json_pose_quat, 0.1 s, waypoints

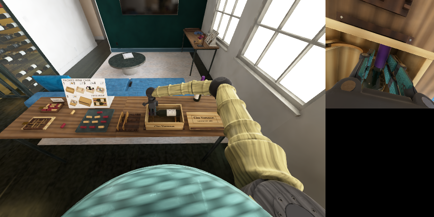R 802 -44 73, -1 0 -100, 99 -16 -1, 38. Base. Head -10 47. Camera 129 -14 843, 67 -12 -73, -18 -98 0
{"arm": {"position": [0.802, -0.044, 0.073], "rotation": [0.002, -0.761, -0.649, 0.005], "gripper": 0.038}, "base": [0.000, 0.000, 0.000], "head": [-0.176, 0.821]}

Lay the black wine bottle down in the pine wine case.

{"arm": {"position": [0.803, -0.044, 0.101], "rotation": [0.002, -0.761, -0.648, 0.002]}, "base": [0.000, 0.000, 0.001], "head": [-0.178, 0.822]}
